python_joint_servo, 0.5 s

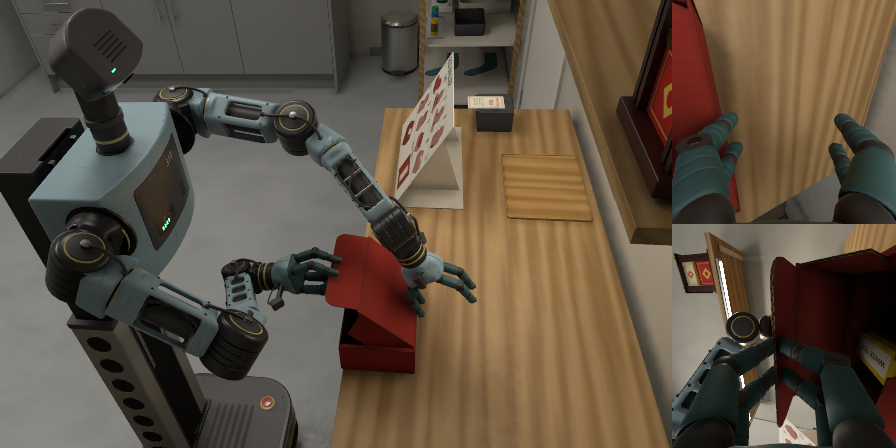R joints 60 10 -121 106 -44 -116 -71, 432 -3 184, 98 -2 20, 20 0 -98, 0, tips 18 -11 130, 19 2 128, -19 3 128, -19 -11 131. L joints 89 -2 -117 49 81 -52 -119, 659 3 105, 47 -1 -88, 88 -2 47, 101, tips 19 60 131, 19 -56 132, -19 -56 132, -19 60 131. Torso joints 749. Base. Camera 606 -806 1033, -15 74 -66, 99 13 -8
right.servo_j([1.053, 0.180, -2.112, 1.851, -0.767, -2.022, -1.243])
right.gripper.move(0.000)
right.move_thumb(0.018, -0.011, 0.130)
right.move_index(0.019, 0.002, 0.128)
right.move_middle(-0.019, 0.003, 0.128)
right.move_ring(-0.019, -0.011, 0.131)
left.servo_j([1.551, -0.033, -2.035, 0.863, 1.411, -0.914, -2.083])
left.gripper.move(0.101)
left.move_thumb(0.019, 0.060, 0.131)
left.move_index(0.019, -0.056, 0.132)
left.move_middle(-0.019, -0.056, 0.132)
left.move_ring(-0.019, 0.060, 0.131)
torso.move(0.749)
base.move(0.000, 0.000, 0.000)

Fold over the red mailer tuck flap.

right.servo_j([0.872, 0.084, -2.137, 1.347, -1.139, -2.024, -1.097])
right.move_thumb(0.018, 0.003, 0.124)
right.move_index(0.019, -0.013, 0.120)
right.move_middle(-0.019, -0.012, 0.120)
right.move_ring(-0.019, 0.016, 0.116)
left.servo_j([1.552, -0.031, -2.036, 0.872, 1.412, -0.918, -2.079])
left.gripper.move(0.110)
left.move_index(0.019, -0.066, 0.129)
left.move_middle(-0.019, -0.067, 0.129)
